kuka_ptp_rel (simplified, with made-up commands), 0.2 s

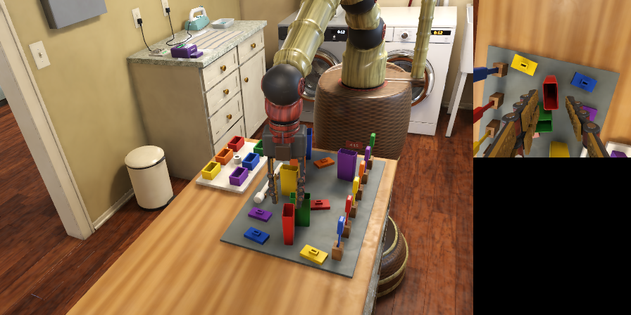R joints 7 47 11 57 0 65 -17, 800 -94 146, 0 0 -100, 17 -99 0, 42. Torso joints 257. Base. Camera 1490 108 708, -77 -36 -53, -36 93 -10

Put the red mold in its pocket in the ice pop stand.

PTP_REL {A1 0.04, A2 0.31, A3 -0.11, A4 -0.32, A5 0.00, A6 0.15, A7 -0.04}
